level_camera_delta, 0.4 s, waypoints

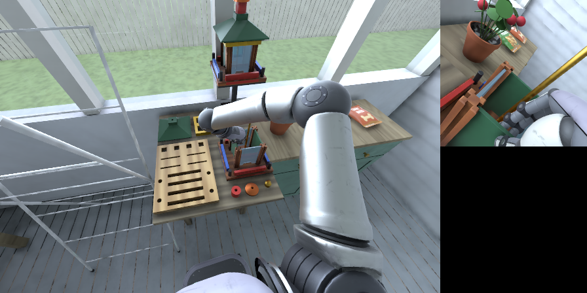R 63 501 434, 1 98 18, 98 -4 17, 2, tips 13 31 104, 21 46 106, 6 46 105, -9 36 46. Base. Head -15 51. Camera 1441, 0 78 63, 100 0 0

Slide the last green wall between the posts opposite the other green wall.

R500501500500501499515t500493500i500508500m500508500r500499504 B500500500
